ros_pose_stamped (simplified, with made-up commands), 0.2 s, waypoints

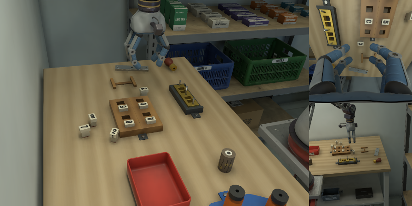R 683 -351 932, 0 0 -100, 100 6 0, 47, tips 18 -33 147, 18 30 147, -18 30 147, -18 -30 147. Base. Camera 913 366 1299, -29 -77 -57, -95 31 6
pose: {position: {x: 0.6831, y: -0.3509, z: 0.9325}, orientation: {x: -0.686, y: -0.727, z: -0.001, w: 0.000}}
gripper: {position: 0.0472}
thumb: {thumb_x: 0.0184, thumb_y: -0.0329, thumb_z: 0.1471}
index: {index_x: 0.0184, index_y: 0.0303, index_z: 0.1471}
middle: {middle_x: -0.0184, middle_y: 0.0303, middle_z: 0.1471}
ring: {ring_x: -0.0184, ring_y: -0.0303, ring_z: 0.1471}
base: {forward: 0.0000, left: 0.0000, turn_left: 0.000}

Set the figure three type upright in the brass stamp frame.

pose: {position: {x: 0.6846, y: -0.3640, z: 0.8972}, orientation: {x: -0.682, y: -0.732, z: -0.002, w: -0.001}}
gripper: {position: 0.0449}
thumb: {thumb_x: 0.0184, thumb_y: -0.0298, thumb_z: 0.1470}
index: {index_x: 0.0184, index_y: 0.0298, index_z: 0.1471}
middle: {middle_x: -0.0184, middle_y: 0.0298, middle_z: 0.1471}
ring: {ring_x: -0.0184, ring_y: -0.0297, ring_z: 0.1471}
base: {forward: 0.0000, left: -0.0004, turn_left: 0.000}
